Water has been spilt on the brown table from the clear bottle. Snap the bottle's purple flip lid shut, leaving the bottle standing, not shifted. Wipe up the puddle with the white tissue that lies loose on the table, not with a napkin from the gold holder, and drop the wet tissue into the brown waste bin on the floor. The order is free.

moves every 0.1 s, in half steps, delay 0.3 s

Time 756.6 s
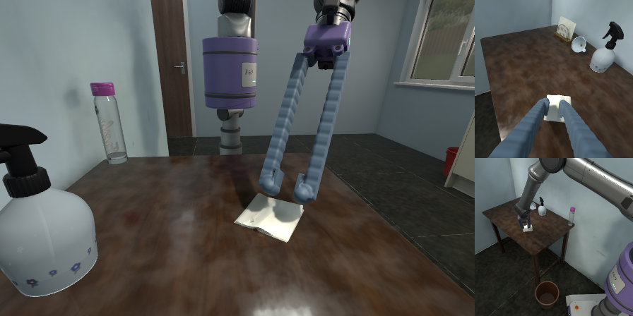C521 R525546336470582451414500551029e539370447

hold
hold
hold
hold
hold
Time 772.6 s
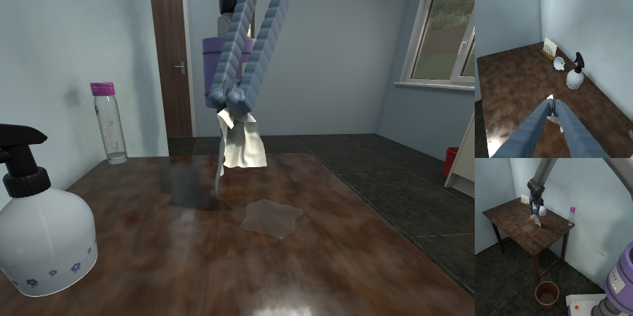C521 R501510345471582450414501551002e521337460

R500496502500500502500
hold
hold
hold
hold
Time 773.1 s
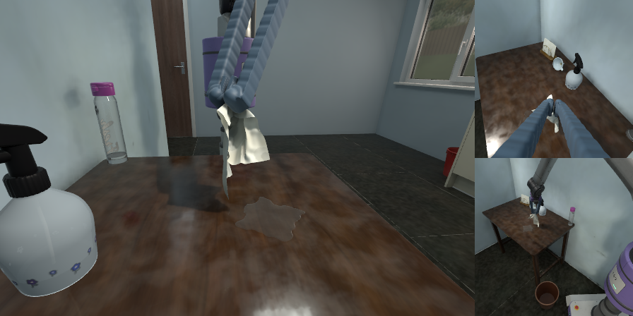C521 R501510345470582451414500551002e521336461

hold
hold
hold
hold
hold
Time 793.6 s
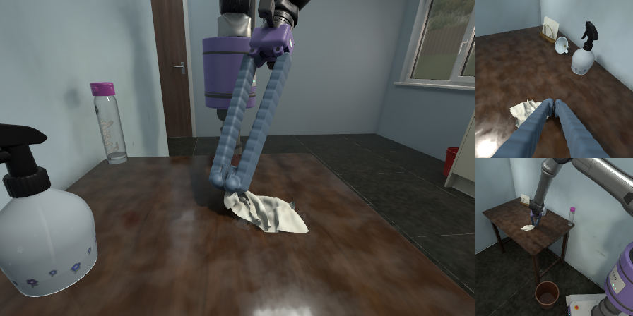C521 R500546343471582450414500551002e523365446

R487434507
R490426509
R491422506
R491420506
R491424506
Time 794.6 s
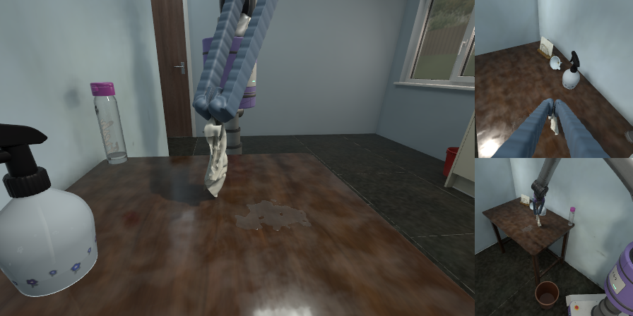C521 R495513346471582450414501551002e517338459

hold
hold
hold
hold
hold
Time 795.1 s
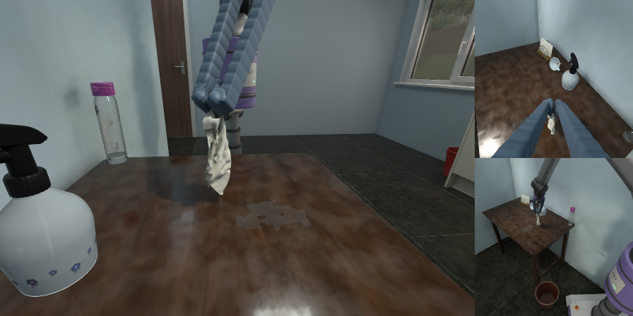C521 R495511346471582451414500551002e517336460

hold
hold
hold
hold
hold
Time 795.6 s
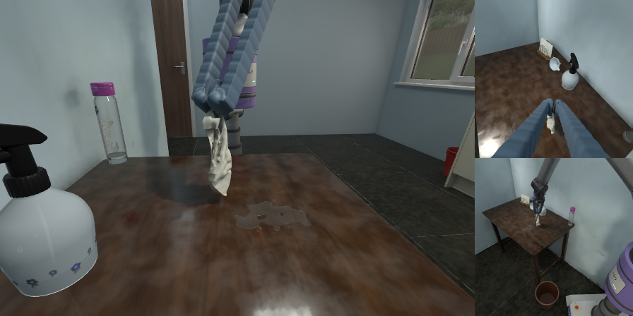C521 R495511346471582451414500551002e517336460

hold
hold
hold
hold
hold
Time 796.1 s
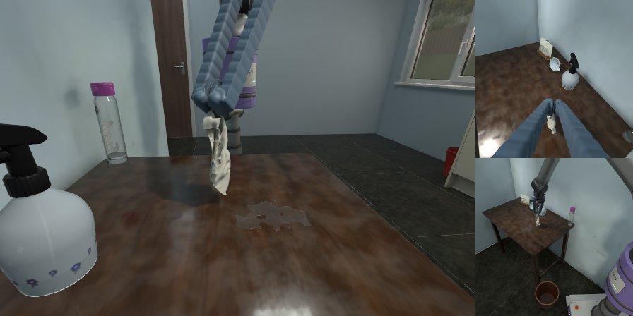C521 R495511346471582451414500551002e517336460

hold
hold
hold
hold
hold
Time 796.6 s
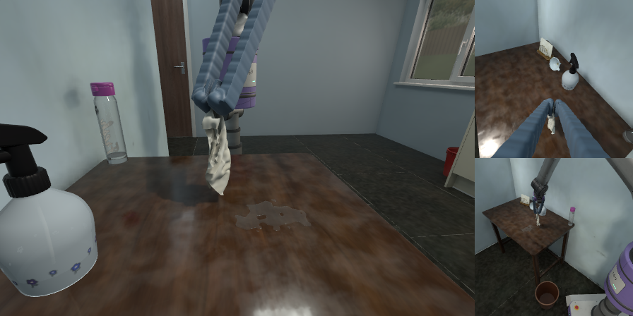C521 R495511346471582451414500551002e517336460

hold
hold
hold
hold
hold
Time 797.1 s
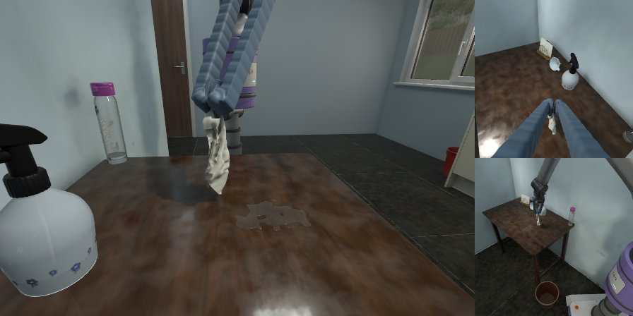C521 R495511346471582451414500551002e517336460

hold
hold
hold
hold
hold
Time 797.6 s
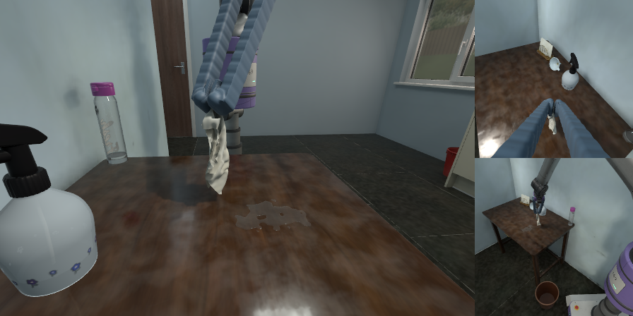C521 R495511346471582451414500551002e517336460

hold
hold
hold
hold
hold
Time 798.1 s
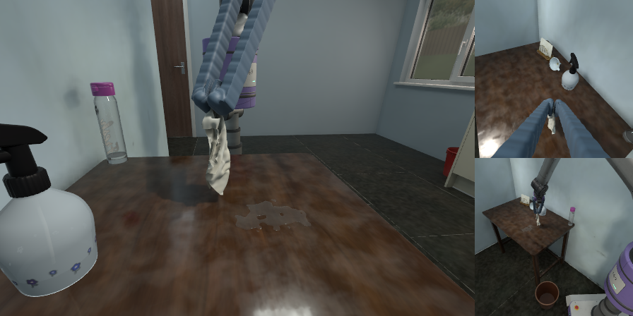C521 R495511346471582451414500551002e517336460

hold
hold
hold
hold
hold
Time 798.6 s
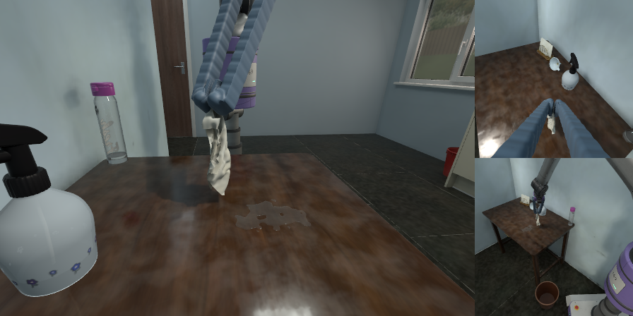C521 R495511346471582451414500551002e517336460

hold
hold
hold
hold
hold
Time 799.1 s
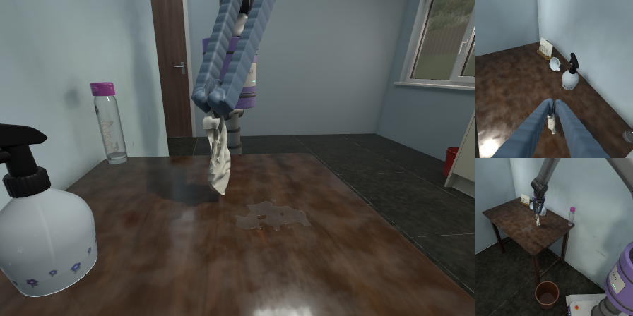C521 R495511346471582451414500551002e517336460

hold
hold
hold
hold
hold
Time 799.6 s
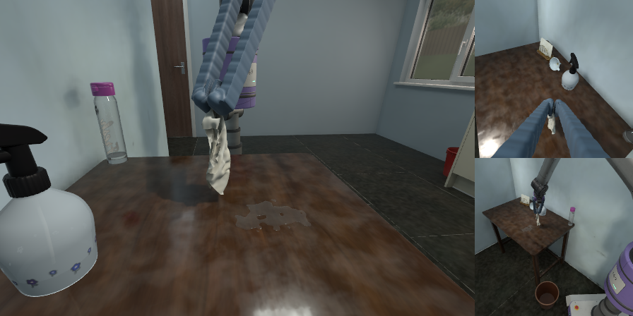C521 R495511346471582451414500551002e517336460

hold
hold
R513514501
R527530499
R539542498
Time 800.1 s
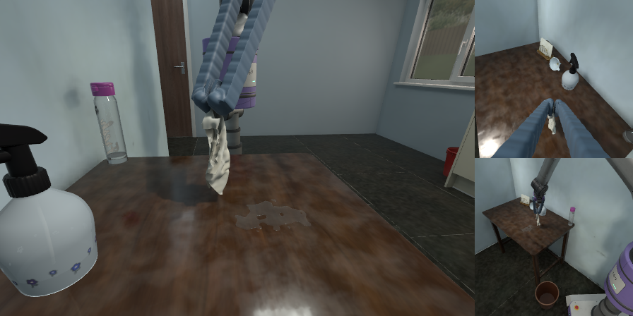C521 R495511346471582451414500551002e517336460

R543546499
R543548499
R545550497
R544548495
R542546495
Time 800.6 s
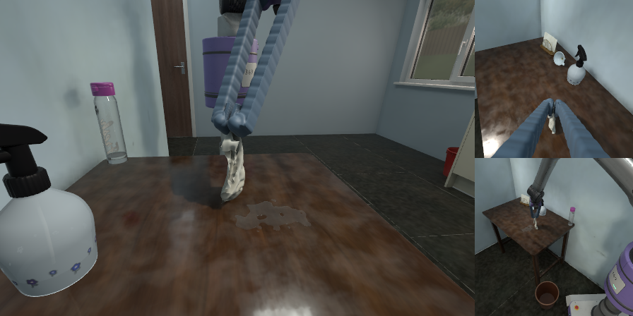C521 R503522346471582451414500551002e522343456

R537542493
R536540487
R533540485
R533536483
R532536481
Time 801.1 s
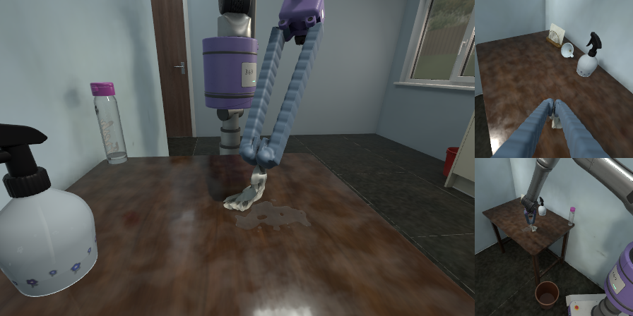C521 R515536344470582451414500551002e532355452

R533536483
R531536484
R527532485
R522520488
R515508492
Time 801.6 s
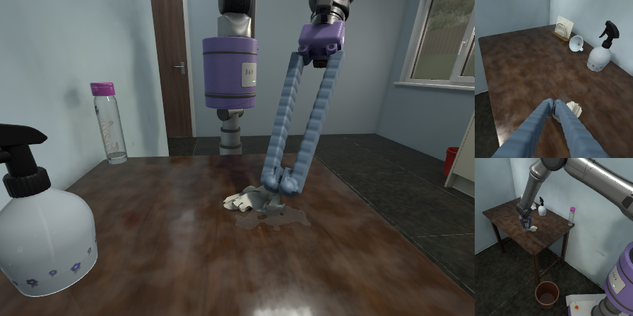C521 R525548338470582451414499552002e539371447

R509500496
R507498496
R507498496
R507496496
R505496497
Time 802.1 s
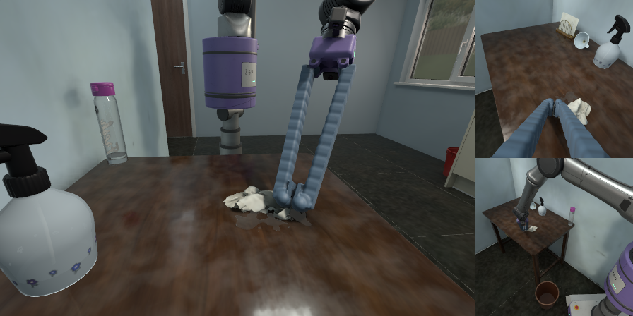C521 R529552336471582451414500551002e542376447

R506496499
R508498498
R507496496
R505496497
R505496497
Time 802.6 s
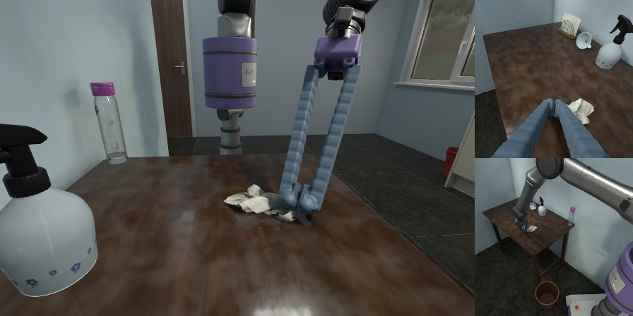C521 R532552335471582451414500551002e543377447

R507496496
R507496496
R508496498
R508496498
R507496496
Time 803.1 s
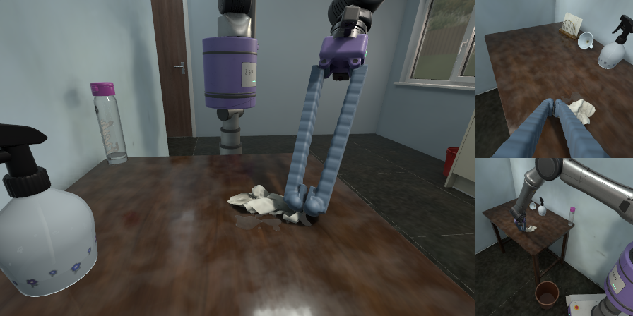C521 R533552334471582451414500551002e544377447

R507496496
R507496496
R506494499
R497482503
R485466508
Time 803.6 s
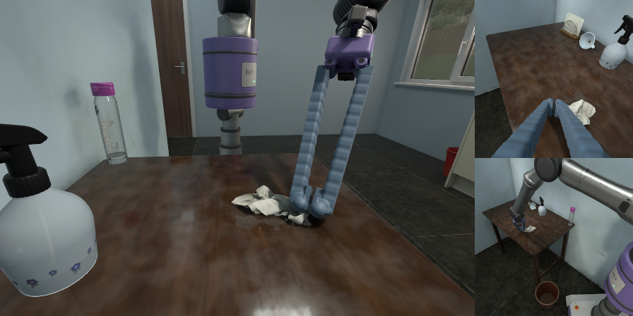C521 R536552333471582451414500551002e545379447

R480458511
R477460514
R469456516
R460450521
R453442524
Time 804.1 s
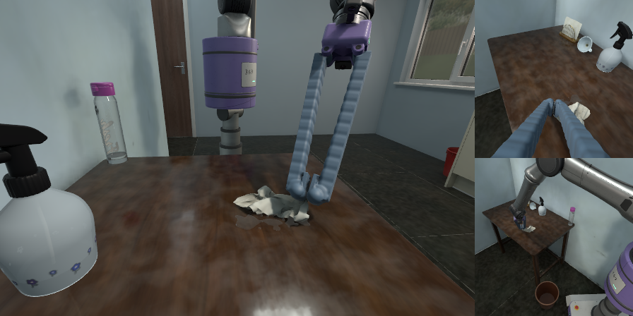C521 R533545334471582450414501551002e544373448

R451442527
R449444527
R447444528
R447442528
R451446527
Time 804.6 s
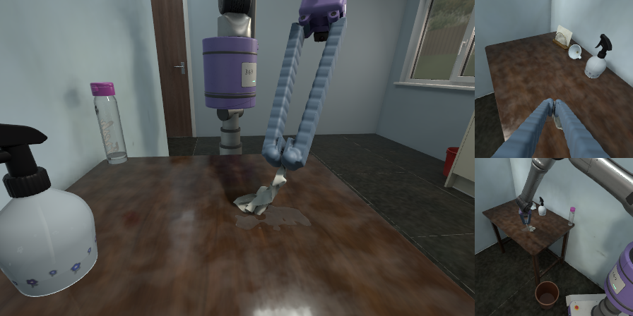C521 R522531340472582450414501551002e536357452

R469468516
R489490507
hold
hold
R495492503
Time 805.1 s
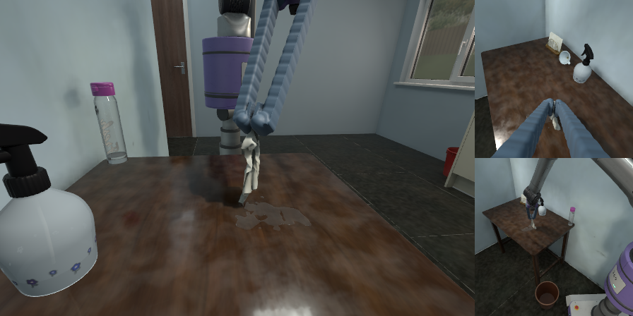C521 R511520346472582450414501551002e528343457

R478474512
R460456521
R456452523
R466464519
R484482508
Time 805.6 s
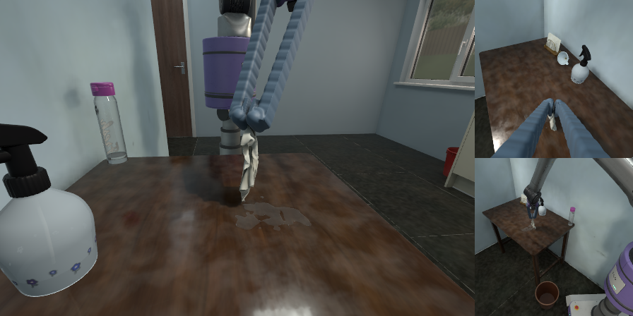C521 R509517347471582450414500551002e527341458

hold
hold
hold
hold
hold
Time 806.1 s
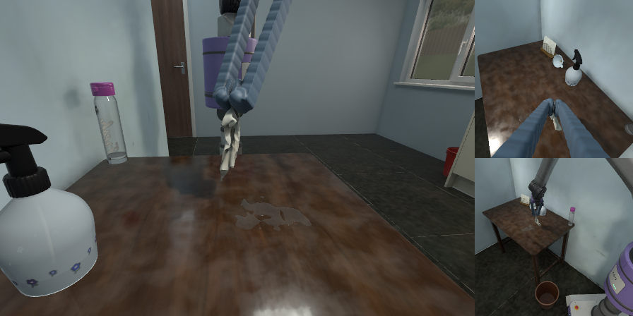C521 R503511350471582450414500551002e522334462

hold
hold
hold
hold
hold
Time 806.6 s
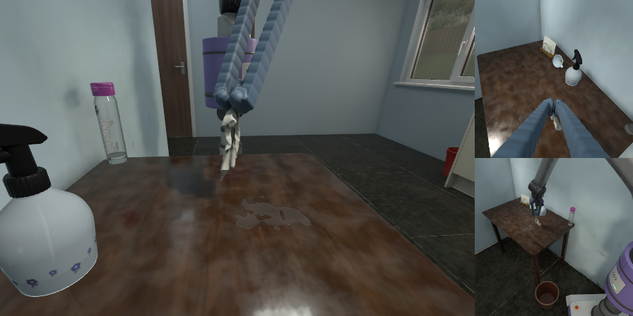C521 R503511350471582451414500551002e522334462

hold
hold
hold
hold
hold
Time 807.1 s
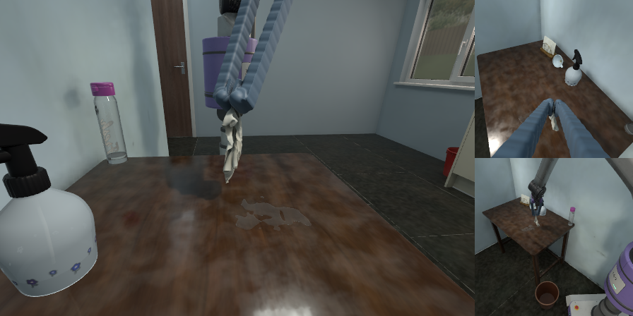C521 R503511350471582451414500551002e522334462

hold
hold
hold
hold
hold
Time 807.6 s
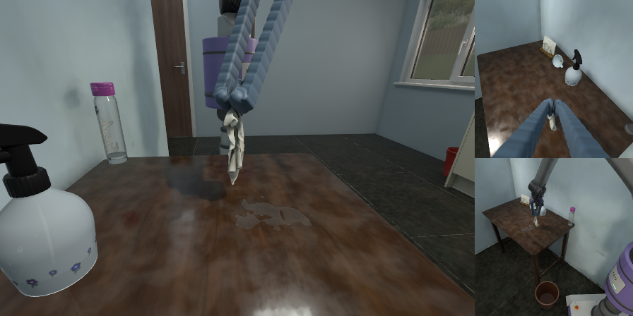C521 R503511350471582451414500551002e522334462

hold
hold
hold
hold
hold
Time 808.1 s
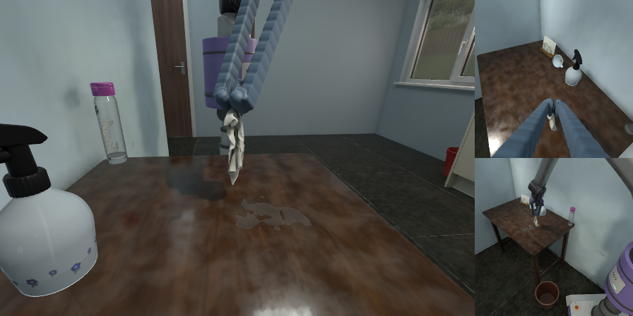C521 R503511350471582451414500551002e522334462

hold
hold
hold
hold
hold
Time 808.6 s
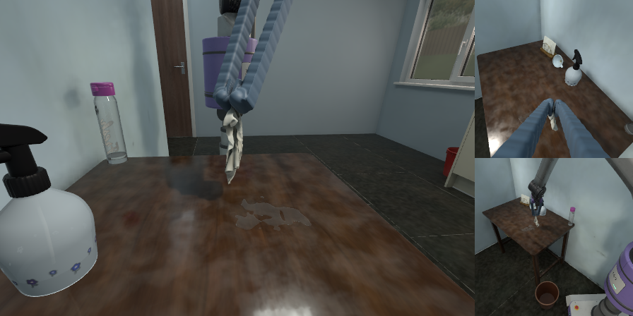C521 R503511350471582451414500551002e522334462

hold
hold
R482510492
R463524483
R449540472
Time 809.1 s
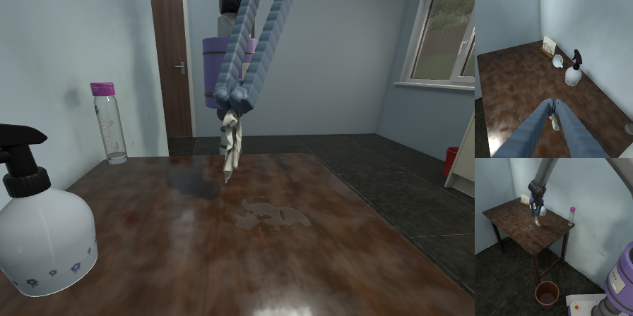C521 R503511350471582451414500551002e522334462

R448546466
R466556465
R491564465
R515568469
R530564474
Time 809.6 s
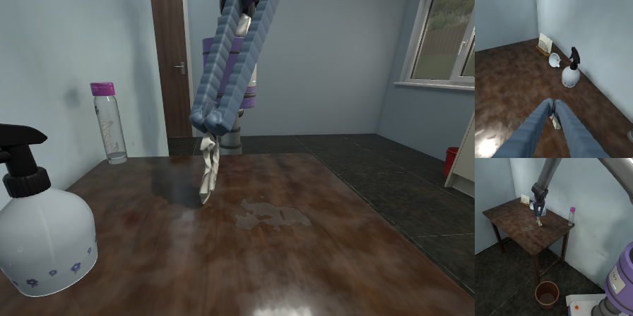C521 R492521344471582451414500551002e516342456

R535564477
R537564476
R535562477
R532554479
R529534482
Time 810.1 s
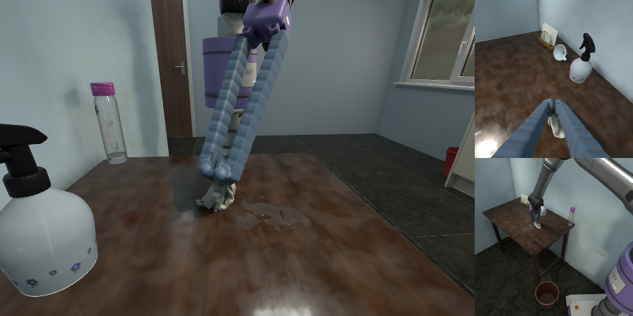C521 R498541336470582452414500552002e519361447

R525516485
R524504488
R522498490
R524496488
R524496488
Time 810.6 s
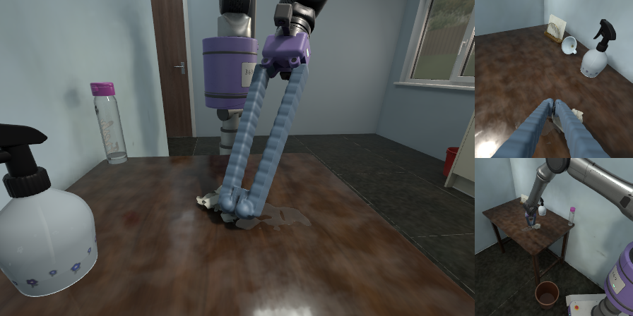C521 R506552331470582451414500551002e526375443

R524498490
R524496490
R525496492
R525496492
R526496496
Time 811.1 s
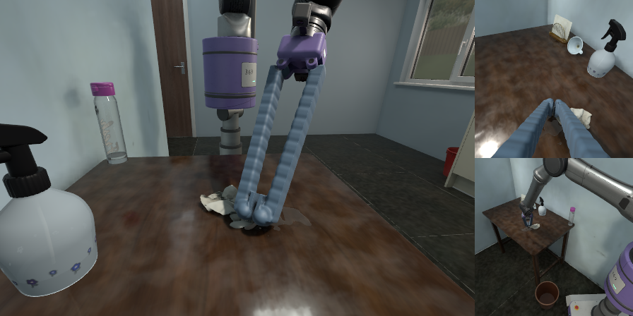C521 R513552328471582451414500551002e530378443

R526496497
R526496497
R524496498
R524496498
R527498499
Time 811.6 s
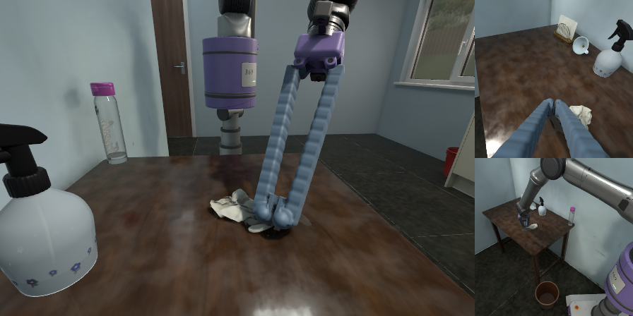C521 R521552326471582451414500551002e535380443

R527498499
R526496497
R526494497
R525496500
R522496507
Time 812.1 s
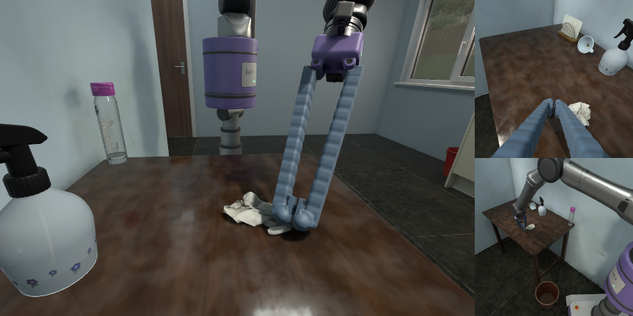C521 R527552325471582451414500551002e539382444

R520496515
R512494522
R504496524
R494498526
R486498526
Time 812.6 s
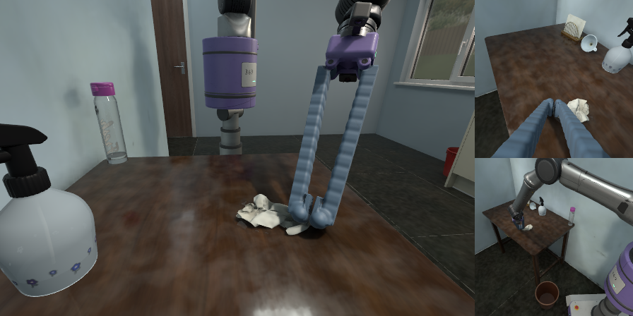C521 R534552328471582450414500551002e544382445

R480496519
R475496515
R472496513
R474496513
R474498513
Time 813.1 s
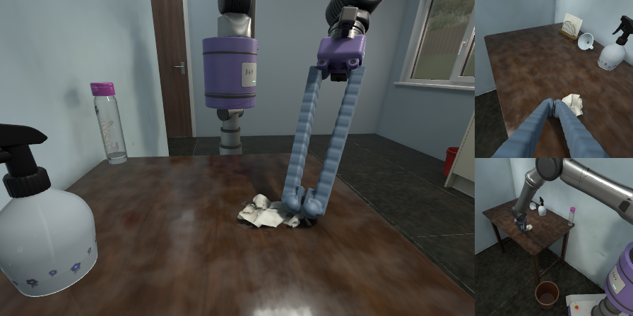C521 R531552333471582450414500551002e543378446

R474498513
R474496513
R472496513
R474496511
R476496510
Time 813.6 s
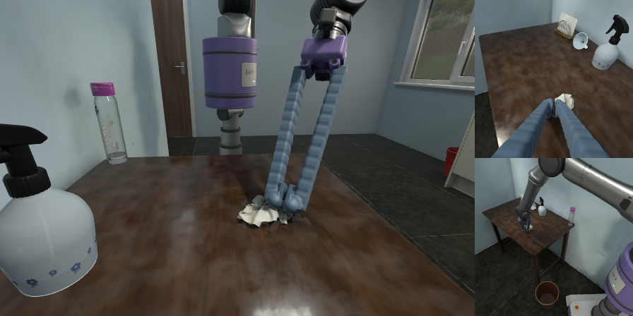C521 R525552336471582450414500551002e539375446

R485496508
hold
R499498502
hold
R497496503
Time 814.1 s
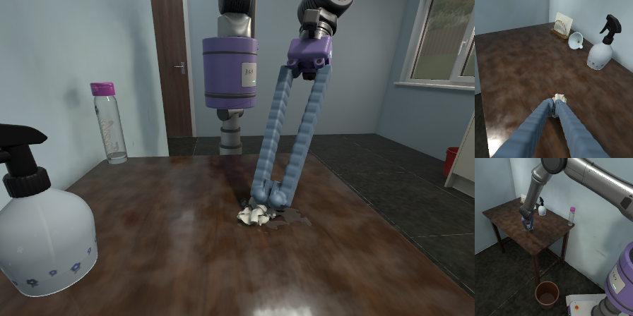C521 R519552338471582450414500551002e535373446

R489496505
R480498509
R472498513
R472496513
R474496513
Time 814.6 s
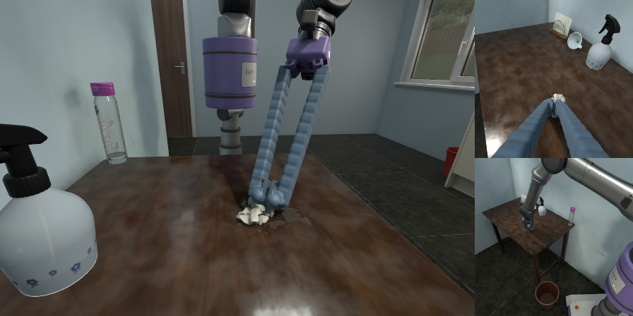C521 R518552339471582451414500551002e535372446

R474498513
R476496510
R474496513
R474496513
R474494513
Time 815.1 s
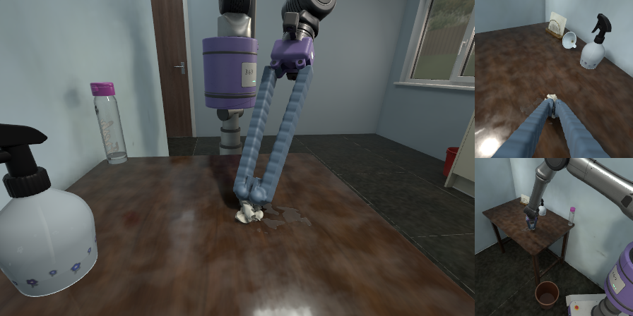C521 R510552343471582450414500551002e530370445

R474488513
R477478514
R479470516
R481466515
R483462513
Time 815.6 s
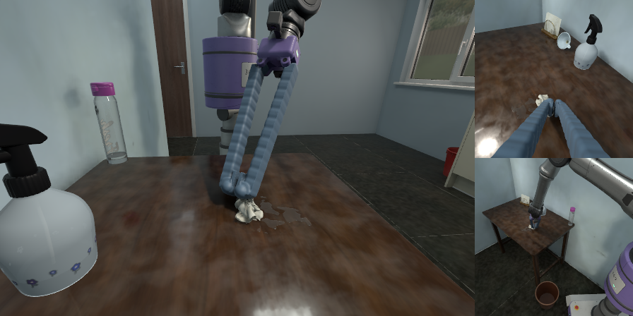C521 R504550346471582450414500551002e526367445

R485460514
R489450513
R491442515
R493426512
R495416514
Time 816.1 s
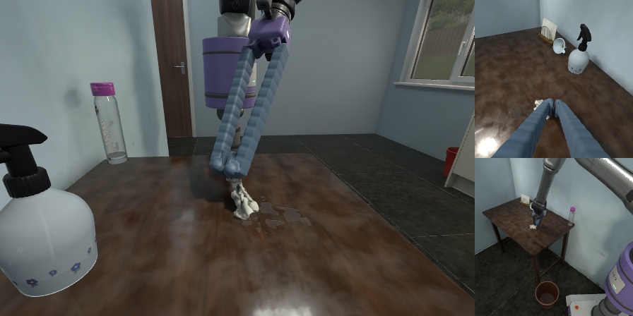C521 R500541349471582450414501551002e522358448

R498410515
R498414515
R497432513
R498450509
R499472504
